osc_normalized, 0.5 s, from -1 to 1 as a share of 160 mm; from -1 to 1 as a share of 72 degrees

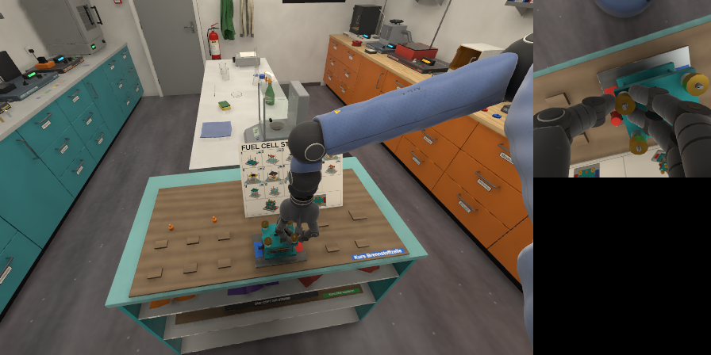R 541 -128 128, 1 0 -100, 27 96 0, 12, tips 0 -18 177, 15 17 178, -15 17 178. Base. Head -4 42. Camera 140 -11 755, 74 -4 -67, -6 -100 0

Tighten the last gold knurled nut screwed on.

[-0.010, 0.010, -0.002, 0.008, 0.004, -0.657, 1.00, 0.000, 0.025, -0.019, 0.000, -0.023, -0.011, 0.000, -0.029, -0.012, 0.000, 0.000, 0.000, 0.000, 0.000]
